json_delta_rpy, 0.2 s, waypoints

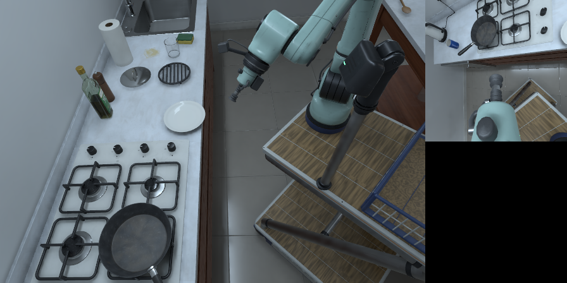R 375 381 860, 16 63 -76, 79 -54 -28, 40. Camera 0 761 1392, 47 -37 -80, -70 -71 -9

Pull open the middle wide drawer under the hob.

{"arm": {"position": {"x": 21.1, "y": 7.3, "z": -50.0}, "rotation": {"roll": -0.7, "pitch": -8.0, "yaw": -6.0}}}
